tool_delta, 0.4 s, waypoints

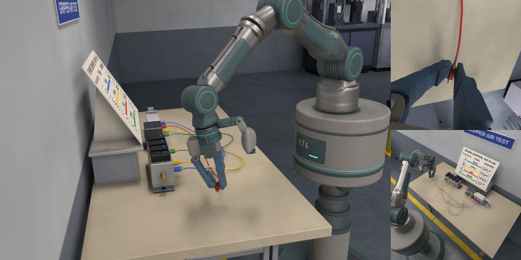R 49 488 915, 20 98 -3, 97 -20 -15, 12. Base. Camera 554, -1 33 94, 100 4 0

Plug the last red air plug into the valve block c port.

R615451482500488556488 B500500500
